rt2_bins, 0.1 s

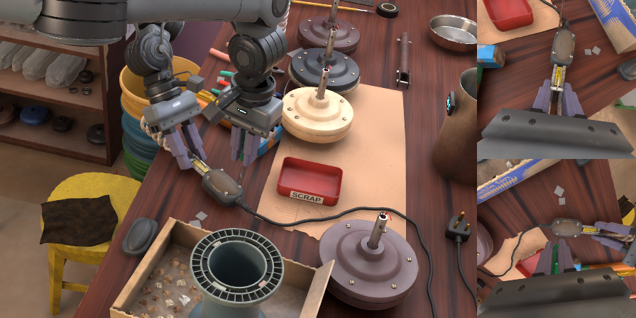R 537 46 109, 0 0 -100, -94 33 0, 13. L 432 100 21, 53 -36 -76, -56 -83 0, 25. Camera 642 -720 782, -11 74 -66, 97 23 9

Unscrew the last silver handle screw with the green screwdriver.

0 128 128 128 128 128 86 254 128 128 128 128 128 128 254
